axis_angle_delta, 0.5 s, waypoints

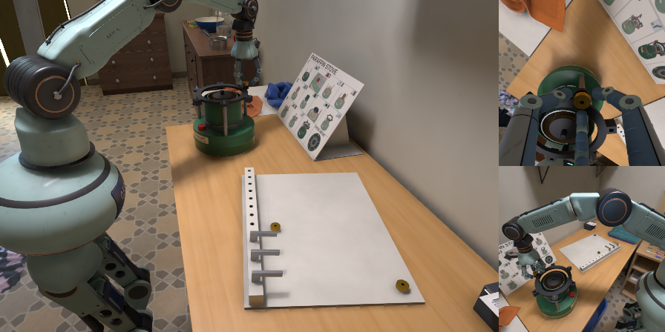R 546 382 221, 0 0 -100, 26 -97 0, 37, tips 0 -26 147, 23 13 147, -23 13 146. Base. Camera 239 -846 644, 21 82 -53, 97 -26 -1

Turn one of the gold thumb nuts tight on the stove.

position: 0.0 0.0 0.0; rotation: 0.00 0.00 1.00 59.5; gripper: 3.6; thumb: 0.0 0.0 0.0; index: -0.1 0.0 -0.1; middle: 0.0 0.0 0.1
base: 0.0 0.0 0.0
